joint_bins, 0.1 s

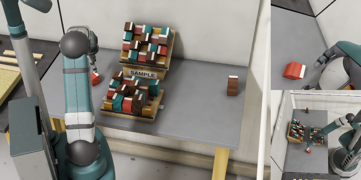R joints -77 25 103 17 -16, 187 570 122, 15 -6 -99, 1 100 -6, 31, tips 15 15 124, 15 79 126, 7 43 74. Torso joints 590. Base. Camera 52 -913 1270, 16 73 -66, 97 -25 -4

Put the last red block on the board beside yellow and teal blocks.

125 133 132 110 106 82 128 128 128 128 128 128 128 128 128 128 128 128 128
